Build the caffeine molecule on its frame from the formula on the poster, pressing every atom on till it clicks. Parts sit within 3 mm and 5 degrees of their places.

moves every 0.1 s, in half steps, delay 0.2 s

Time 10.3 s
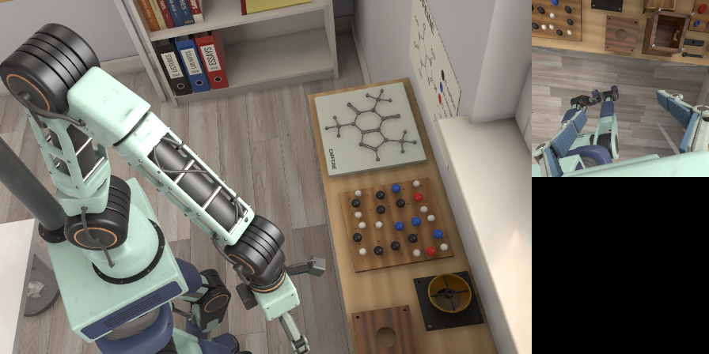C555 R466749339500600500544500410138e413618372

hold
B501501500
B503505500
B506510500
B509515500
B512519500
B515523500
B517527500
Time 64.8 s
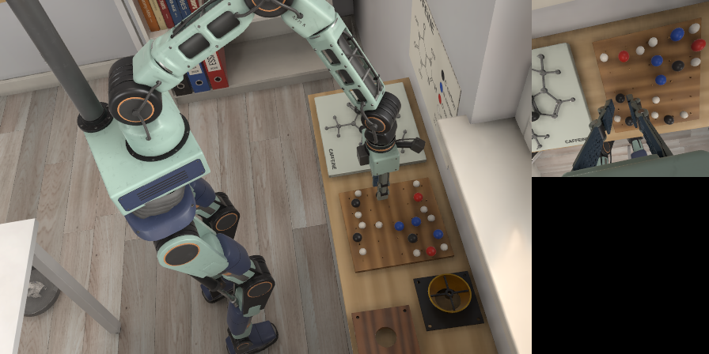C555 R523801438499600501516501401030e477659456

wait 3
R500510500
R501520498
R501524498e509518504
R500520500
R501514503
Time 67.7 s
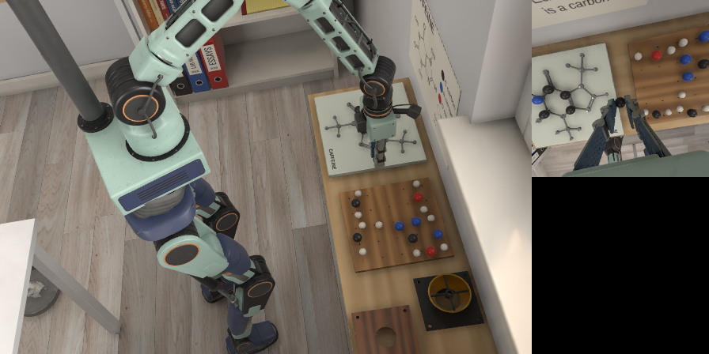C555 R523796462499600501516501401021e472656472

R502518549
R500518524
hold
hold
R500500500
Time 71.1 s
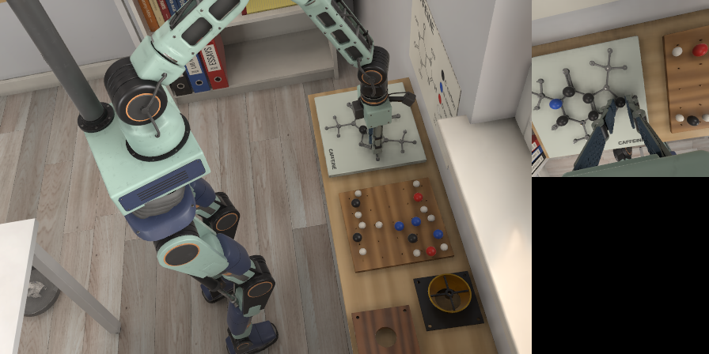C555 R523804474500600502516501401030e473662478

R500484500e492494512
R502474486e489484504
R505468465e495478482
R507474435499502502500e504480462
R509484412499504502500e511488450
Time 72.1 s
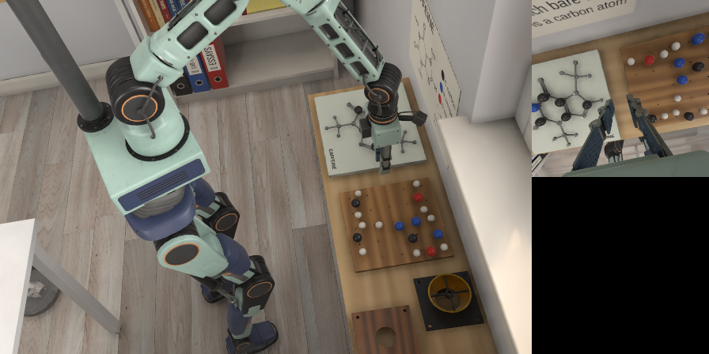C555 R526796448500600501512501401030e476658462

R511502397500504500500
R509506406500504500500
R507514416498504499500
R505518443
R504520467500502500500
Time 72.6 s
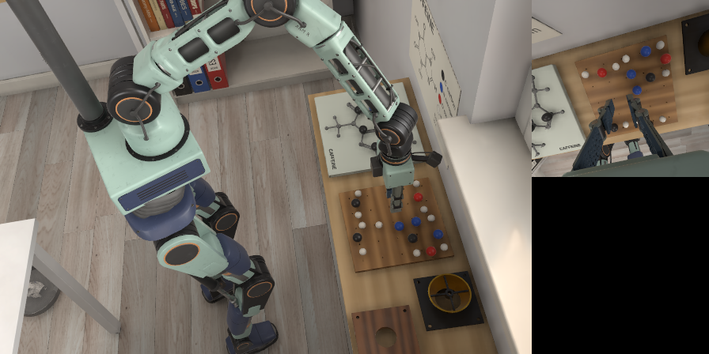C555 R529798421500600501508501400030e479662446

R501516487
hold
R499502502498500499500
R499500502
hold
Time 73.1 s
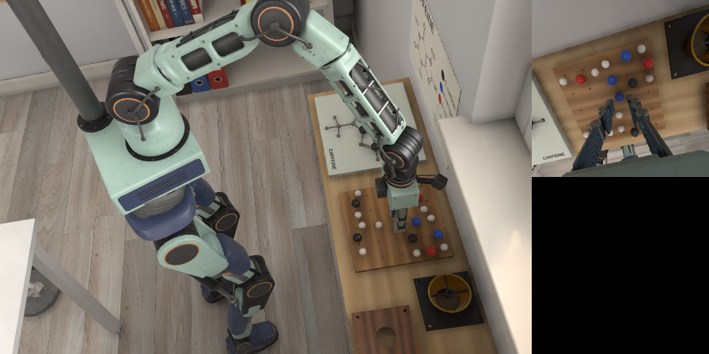C555 R530801415500600501507501400030e481665443

hold
hold
hold
R502510501
R502520501
R500524500
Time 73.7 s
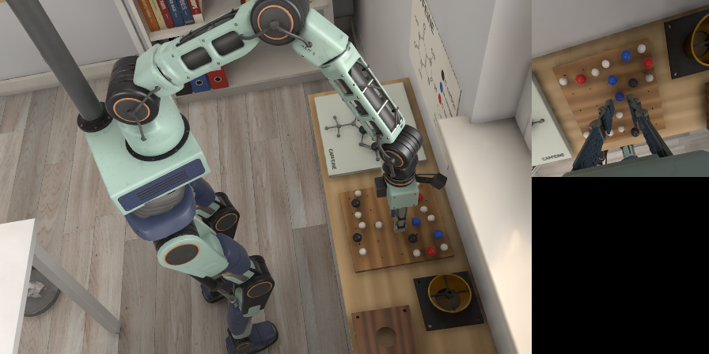C555 R530802415500600501507501400030e481666443

R500520500
R499514502
R502508501
R502504501
hold
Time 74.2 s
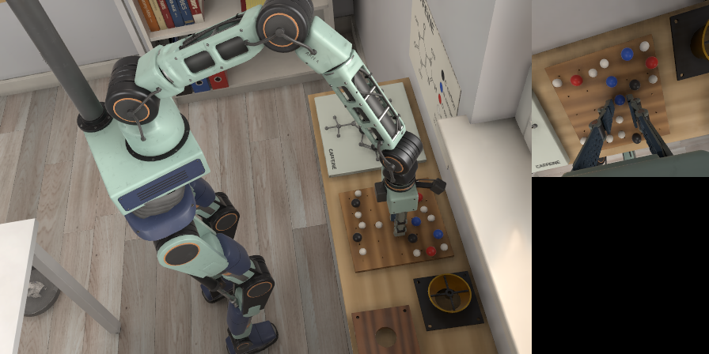C555 R530807415500600501507501400030e483669442

hold
R500500500500500500470
hold
hold
hold
hold
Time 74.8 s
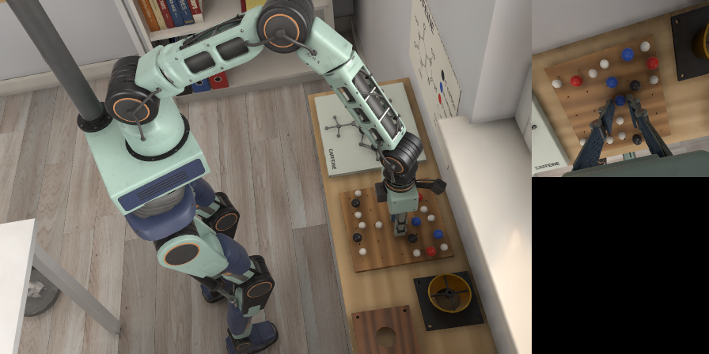C555 R530807415500600501507501400022e483669442

hold
hold
hold
R500488500e498494510
R499474502
R496456518
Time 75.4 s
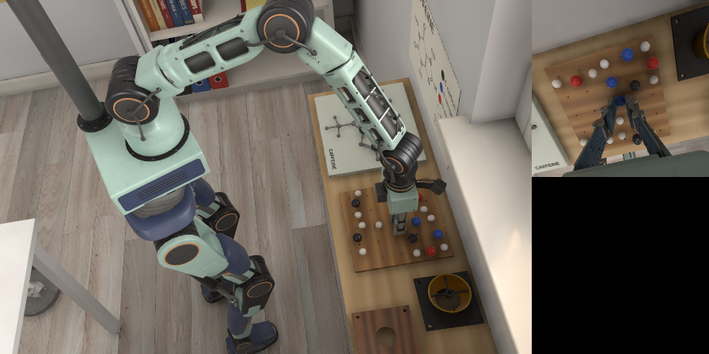C555 R530807415500600501507501400021e483669443

R490448537
R485458568
R478476593
R477492606
R477498606
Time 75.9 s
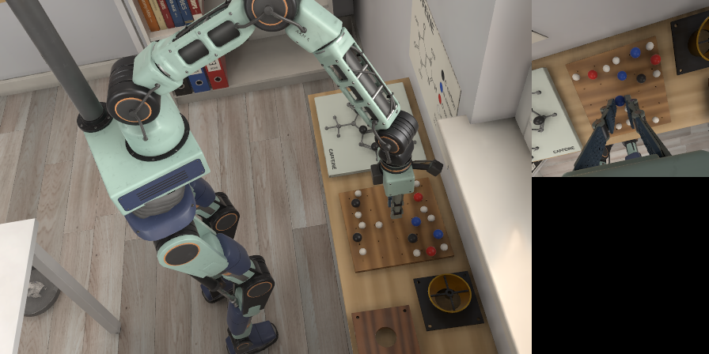C555 R528796426500600501507501400021e477658453

R476500608
R478500604
R477500606
R474500607
R476500608502500501500e472498568
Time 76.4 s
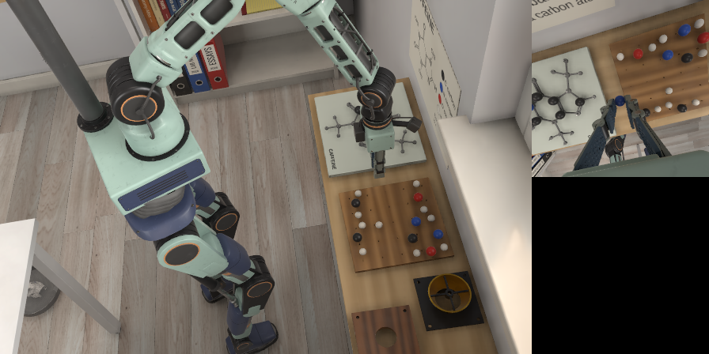C555 R521795454500600500507500400021e471654470

R476500608e470502568
R477502606
R476504603
R478508593
R483514578
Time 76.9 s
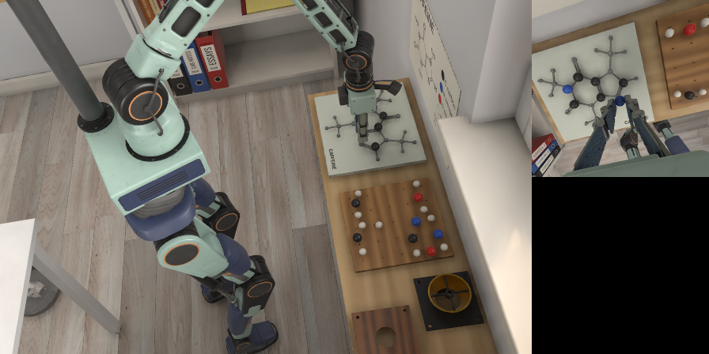C555 R514796483499600501507501400021e463654488

R489518550
R496518524
R499510506
R499504502
hold
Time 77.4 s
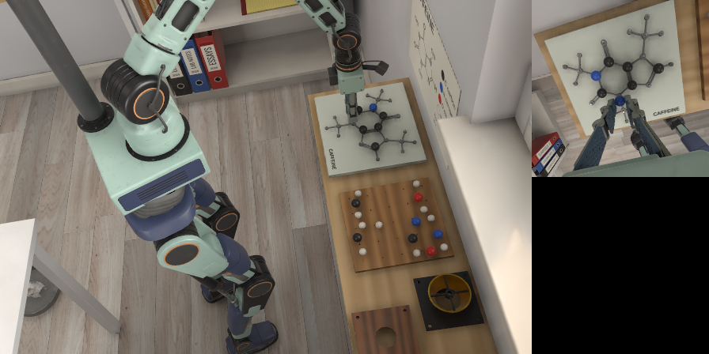C555 R510799498499600501507501400021e461658494

R500500500
hold
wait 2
R501508498
R499516497
R498518499
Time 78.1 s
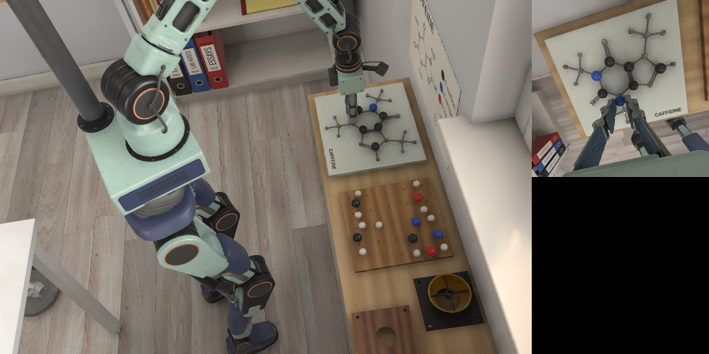C555 R510800498499600501507501400021e461658494

R500516500
R501520498
R497524497
R495524498
R494530495
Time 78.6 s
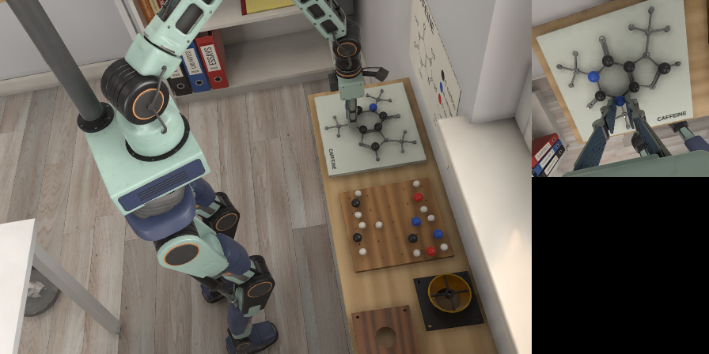C555 R510804498500600501507501400021e463661494

R494532495
R494530495
R497520497
R499510497
R499508497
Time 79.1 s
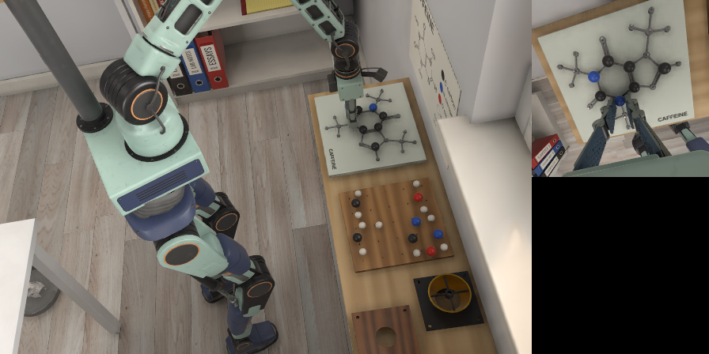C555 R510804498501600502507502400021e463661494

hold
hold
R499502497
R500498500
R500496500
hold
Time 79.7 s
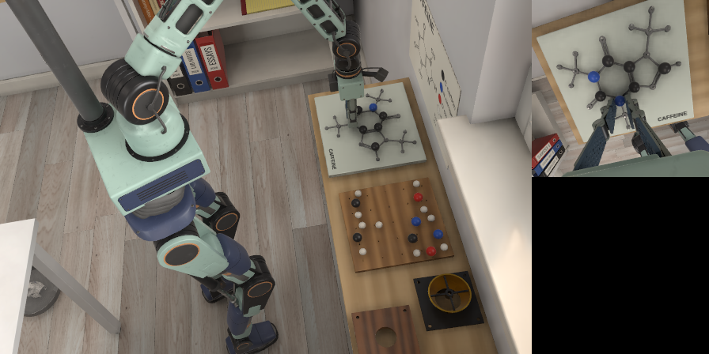C555 R510804498500600501507501400021e463661494

hold
R500496500500500500510
R500496500500500500509
hold
hold
R500494500
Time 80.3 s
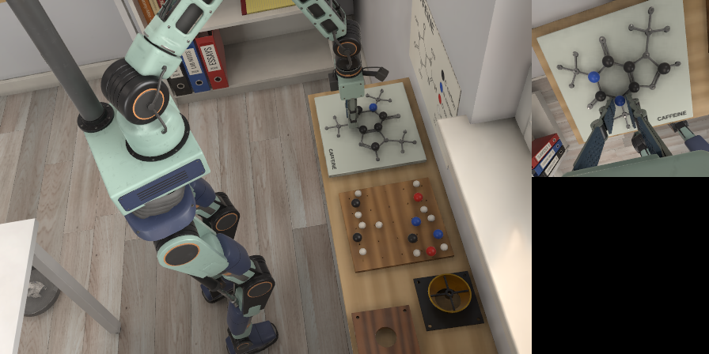C555 R510804498500600501507501400030e463660494

R500482500
R504472486498502499500
R512466464499506497500
R524468436499512493500
R532480413498516490500
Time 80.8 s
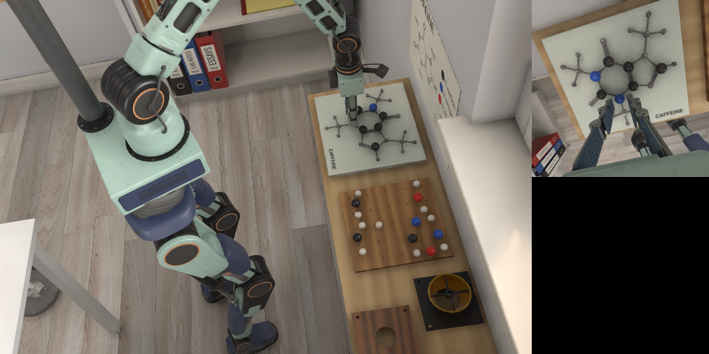C555 R511799496500600500506500400030e461656492

R537494403498518490500
R538498399498518490500e526498457
R537500396498518490500e524500456
R537500398498518490500
R537500396496520489500
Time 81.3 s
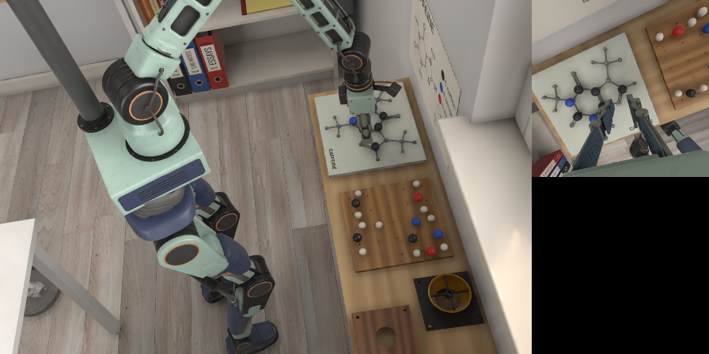C555 R520795472509600498490499400030e467654480

R538498399497518488500
R538500399497518488500
R536500400498518490500
R536500400498520490500
R538502399497520488500
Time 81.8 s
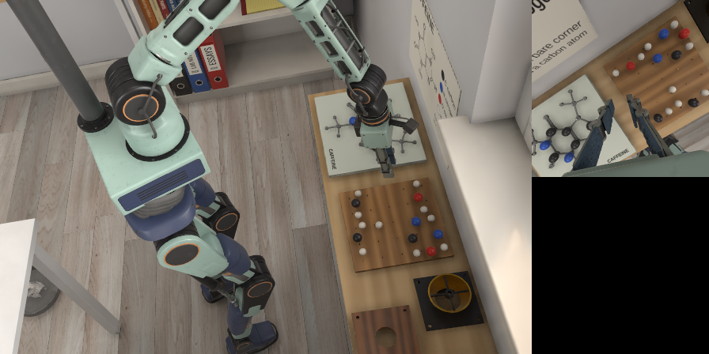C555 R531796444518598494473499404030e473655465

R534508404496518489500
R529516419498514490500
R522522442499510493500
R511522470
R505516489499502497500
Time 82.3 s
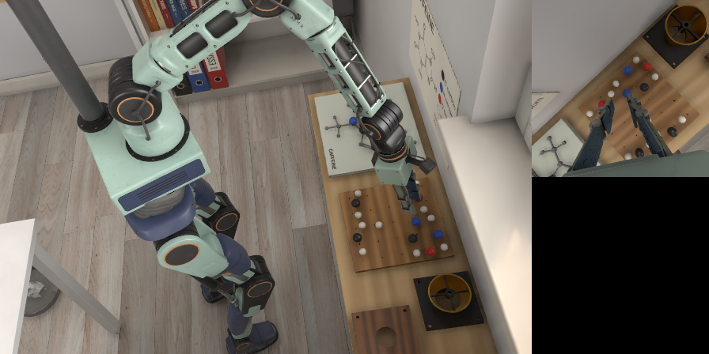C555 R540798419525596489458501409030e478660451

hold
hold
hold
hold
hold
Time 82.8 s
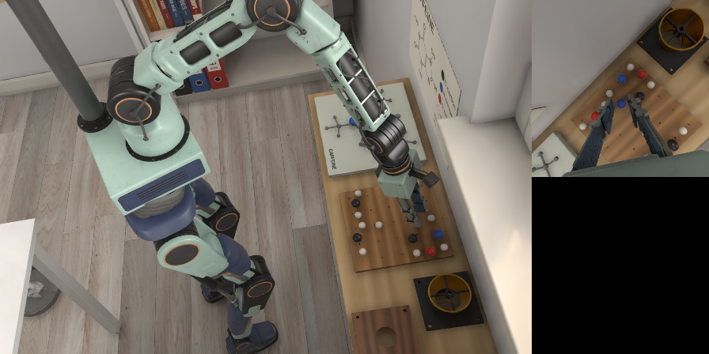C555 R541801417526596488457501410030e479662449

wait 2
R499514502
R499526502
R499528502
R499522502
R500514500
R500508500
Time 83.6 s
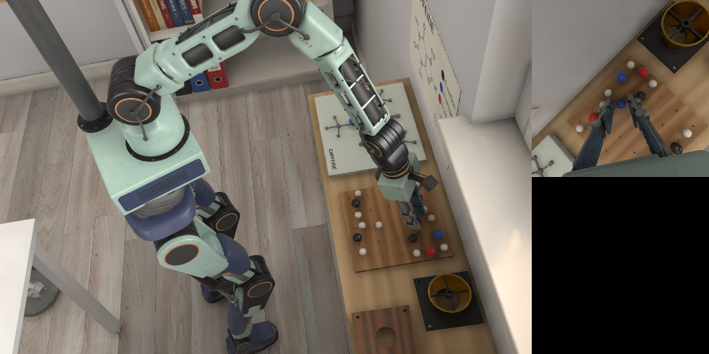C555 R541805417526596488457501410030e481665448

R500504500
hold
hold
R500500500500500500470
hold
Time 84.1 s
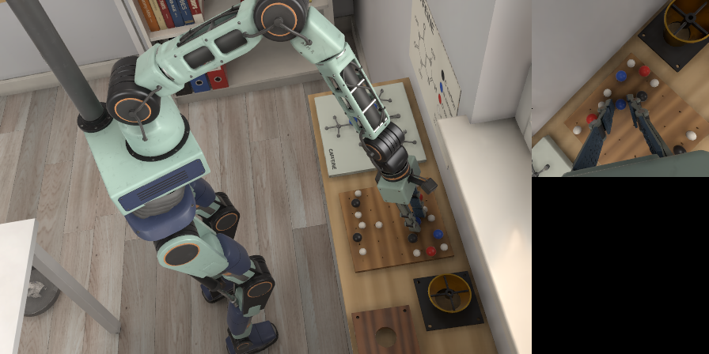C555 R541807417526596488457501410030e481666447

hold
hold
hold
hold
hold
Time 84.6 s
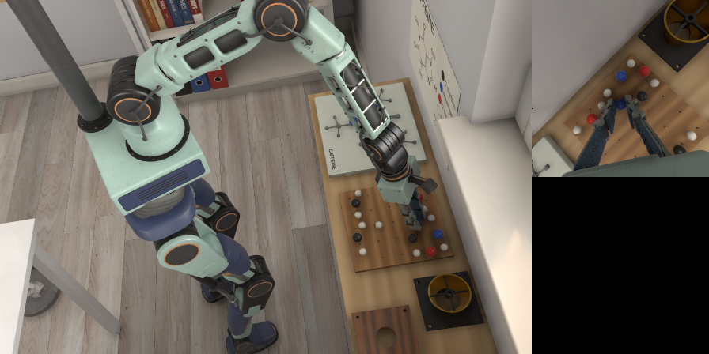C555 R541807417526596488457501410021e481666447

hold
R500488500
R500474504
R497456521500498500500
R495448541
R488458571499496502500
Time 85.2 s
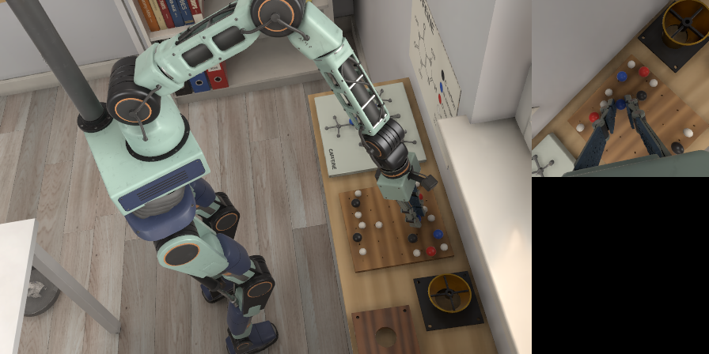C555 R541802419527596489457501410021e479662449

R485478598499492502500
R485492612500490500500
R485498614500490500500e477494582
R483500613500492500500
R483500613500492500500
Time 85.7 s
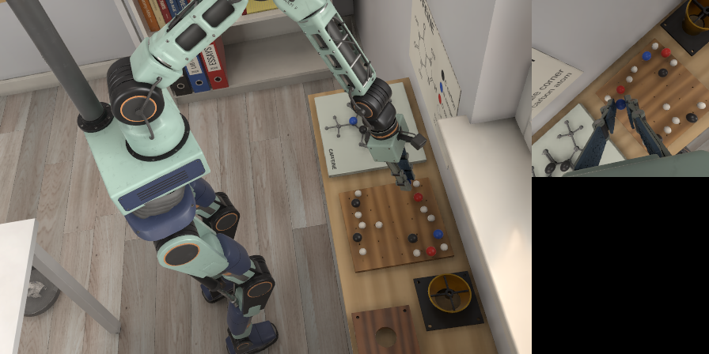C555 R537796444527596490463501407021e473656468

R484500611500490500500
R485504607501490503500
R487510597502492501500
R488514580500494500500
R492518551500496500500
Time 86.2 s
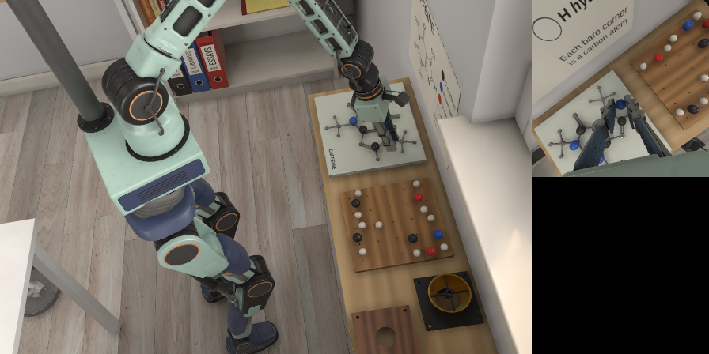C555 R532797473527596492471501404021e465657489

R497518527
hold
R499504502
hold
hold
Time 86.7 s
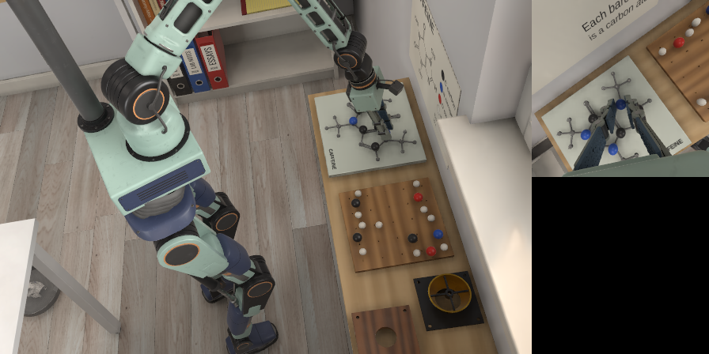C555 R531800481527596493473501404021e463660494

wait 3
R500506500
R500514500
R500518500
R500516500
R497520501
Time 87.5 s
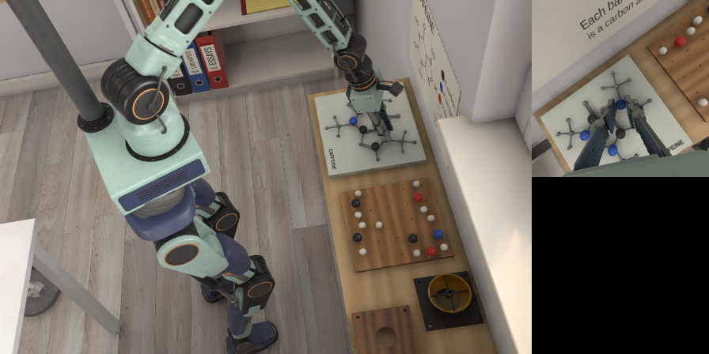C555 R531802481527596493473500404021e465662493

R496526500
R495526498
R493532497
R493534497
R493530497
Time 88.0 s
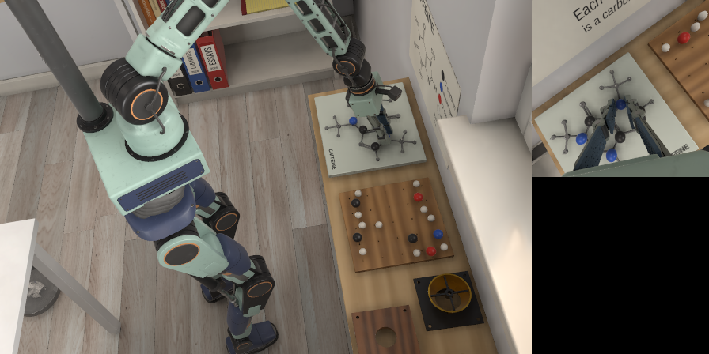C555 R531805481529595493473501404021e467663492

R495516498
R498500499
R498498499
hold
hold
